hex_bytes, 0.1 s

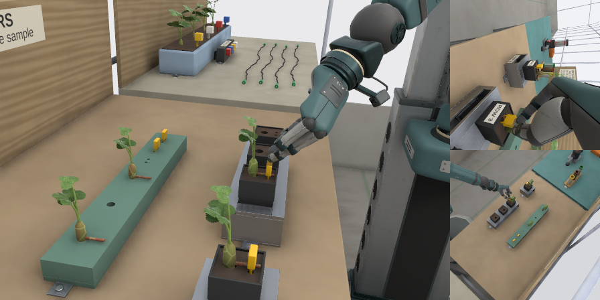R 88 248 548, -62 77 18, -23 4 -97, 0, tips 15 38 124, 17 53 126, 6 44 70. Base. Camera 1199, 2 41 91, 100 -5 0

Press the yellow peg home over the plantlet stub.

7EE7E17677FA8057F1D278007EB8007FC8177FF800800800800800800
